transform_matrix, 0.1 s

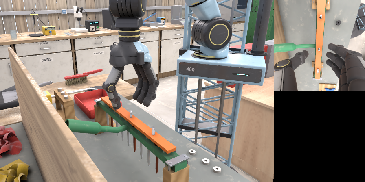R 596 -147 208, 0 1 -100, -82 57 1, 59, tips 0 -49 176, 30 35 178, 0 33 178, -30 36 178. Camera 1210 144 495, -85 -38 -36, -40 92 -1
matrix: -0.569 -0.823 -0.002 0.596 -0.823 0.569 0.005 -0.147 -0.003 0.005 -1.000 0.208; gripper: 0.059; thumb: 0.000 -0.049 0.176; index: 0.030 0.035 0.178; middle: 0.000 0.033 0.178; ring: -0.030 0.036 0.178

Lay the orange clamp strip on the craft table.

matrix: -0.569 -0.823 0.001 0.597 -0.823 0.569 0.001 -0.148 -0.001 -0.001 -1.000 0.203; gripper: 0.046; thumb: 0.000 -0.037 0.176; index: 0.030 0.031 0.178; middle: 0.000 0.032 0.178; ring: -0.030 0.032 0.178
